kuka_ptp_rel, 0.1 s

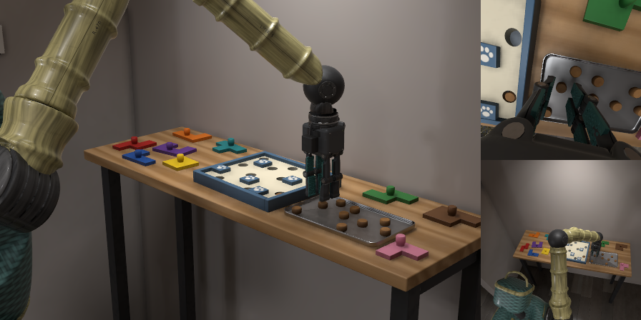R joints 143 -6 -31 106 31 -48 -33, 688 -441 49, 0 -1 -100, -20 -98 1, 32. Torso joints 480. Base. Camera -530 -1276 597, 71 63 -31, 66 -75 -1

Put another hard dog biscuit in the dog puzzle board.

PTP_REL {A1 -0.18, A2 0.05, A3 0.10, A4 0.19, A5 0.20, A6 0.40, A7 -0.17}
